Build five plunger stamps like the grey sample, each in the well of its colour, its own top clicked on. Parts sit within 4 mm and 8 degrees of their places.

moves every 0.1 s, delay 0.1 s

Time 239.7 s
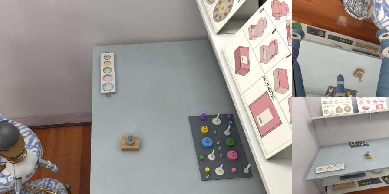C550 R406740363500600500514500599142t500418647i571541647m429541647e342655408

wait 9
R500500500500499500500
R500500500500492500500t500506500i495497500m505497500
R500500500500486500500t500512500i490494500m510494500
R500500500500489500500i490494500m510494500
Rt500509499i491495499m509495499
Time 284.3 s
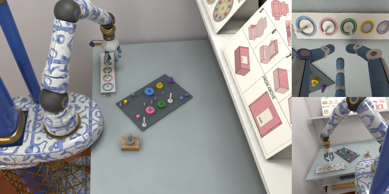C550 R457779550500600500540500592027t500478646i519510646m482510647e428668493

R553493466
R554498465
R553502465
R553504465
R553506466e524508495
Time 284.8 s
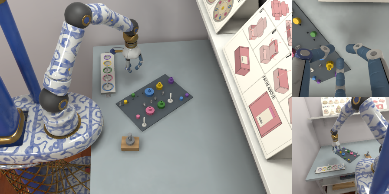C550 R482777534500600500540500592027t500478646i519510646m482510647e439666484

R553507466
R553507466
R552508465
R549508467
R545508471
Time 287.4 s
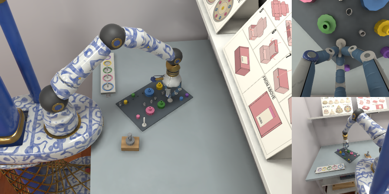C550 R531792503500600500540500592005t500488646i509505646m492504646e469684477

Rt500505498m507496496
R500497500
R499491501
R493484506
R484479513
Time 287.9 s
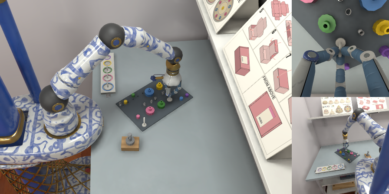C550 R531790503500600500540500591003t500489646i509504646m494504646e469683477

R473479521
R465483528
R460489533
R457493535
R457497535
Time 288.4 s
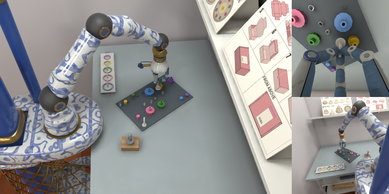C550 R514782517501600500540499591003t500489646i509504646m494504646e457675481

R457499535e477494516
R457501535e477497517
R457502535
R457503534
R457504534
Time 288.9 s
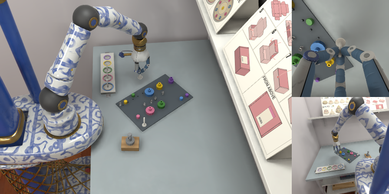C550 R491782535501600500540500591003t500489646i509504646m494504646e445671488

R457504535
R457504535
R458504534i493497496m506495496
R458505534
R458505534
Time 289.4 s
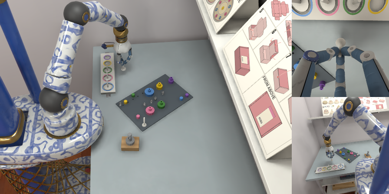C550 R468784554500600500540500591003t500489646i509504645m494503646e435673497

R459505533
R463505530
R469506525
R477506518
R486505511
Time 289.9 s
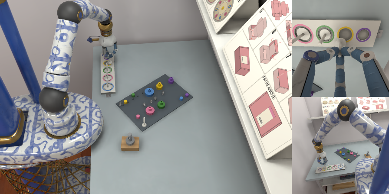C550 R448787569500600500540500591003t500489646i509504645m493503646e426678506

R493504505
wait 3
R500499500
hold
R500499500
hold
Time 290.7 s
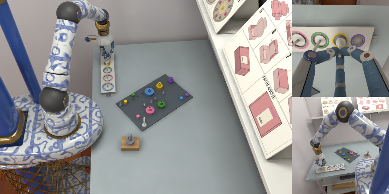C550 R445788571500600500540500592003t500489646i509504645m493503646e425680508

hold
R500500500
R500503500
R500505500
R500506500
R500506499
R500506499
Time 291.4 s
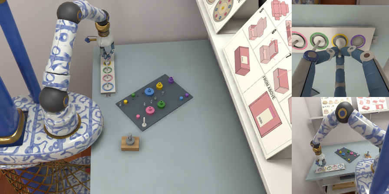C550 R445790571500600500540500592003t500489646i509504645m493503646e425681508

R500505500
R500503500
R500501500
hold
Ri494496497
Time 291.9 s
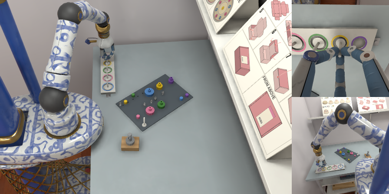C550 R445792571500600500540500592003t500489646i509504645m493503646e425682509

Ri495497498
Rt500502499i498499499m503498499
R500499500t500499500i500500499m499500500
Ri501501500m499501500
Rt500498500i501501500m498501500
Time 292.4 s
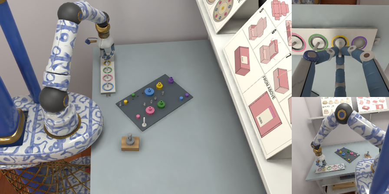C550 R445792571500600500540500592004t500488646i509505646m493504646e425682509

Rt500498500i502501500
Rt500496500i503502500m497502500
Rt500492500i507505500m491506500
Rm491506500
Ri506504501
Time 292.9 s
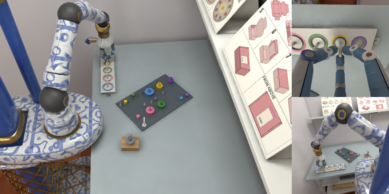C550 R445792571500600500540500592013t500484646i513507646m489506646e425682509

hold
R501498500t500499501
R501493499
R501487497m499500500
R504478491
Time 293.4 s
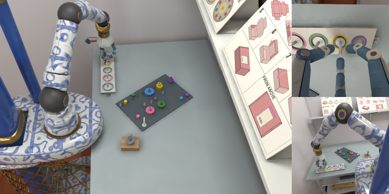C550 R445792571500600500540500592026t500479646i518511646m482510646e425681508

R508473483
R514475470
R520481459
R525489449e505477470
R528497443e506480471
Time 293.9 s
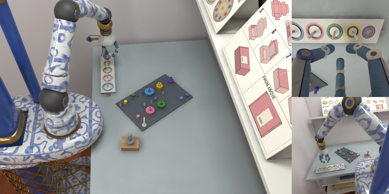C550 R451780559500600501540499592027t500478647i518511647m481510646e426670497

R528502441
R529503441
R529503441
R528503441
R528504441
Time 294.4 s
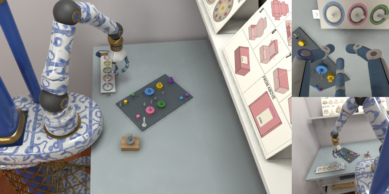C550 R467780529500600501540499591027t500478647i518511647m481510646e431661481

R529504441
R529503441
R528503441
R528504442
R528504443
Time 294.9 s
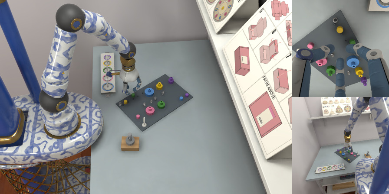C550 R482782497500600501540499591027t500478647i518511647m481510646e437658468

R526504447e513502488
R523504452
R518504462
R514504471
R510504481
